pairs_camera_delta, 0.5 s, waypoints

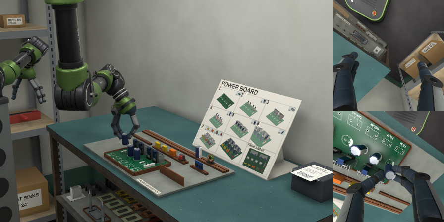R -157 92 1698, 0 96 28, -94 -10 34, 14, tips 0 -16 144, 12 17 146, -12 15 146. L -603 -57 1914, 0 96 28, -94 -10 34, 126, tips 0 75 145, 12 -74 147, -12 -74 147. Base. Camera 654, 0 -96 -28

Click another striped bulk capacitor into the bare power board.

R: position x=-2 y=+18 z=+5 rotation rx=+0.0 ry=-0.1 rz=+0.2 grip=-14 thumb thumb_x=+0 thumb_y=+19 thumb_z=-8 index index_x=+0 index_y=-17 index_z=-7 middle middle_x=+0 middle_y=-17 middle_z=-7 | L: position x=+0 y=+0 z=+0 | base forward=+0 left=+0 turn_left=+0.0
